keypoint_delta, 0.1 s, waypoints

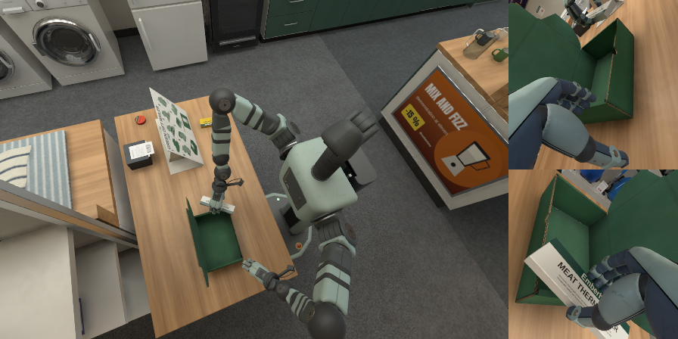R -62 1067 296, -1 100 2, -27 1 -96, 35, tips 13 13 104, 17 60 106, 3 60 105, -11 60 102. L 103 1080 36, -12 99 9, 82 15 -55, 71, tips 12 3 105, 17 -80 105, 3 -81 105, -10 -81 102. Base. Camera 1197, 8 91 41, 100 -9 0

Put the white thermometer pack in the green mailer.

R500502413515501472482500525t501515497i500491498m500495499r500498499 L501499500501502497495500504t501500499i500500500m500500501r500500500 B500500500
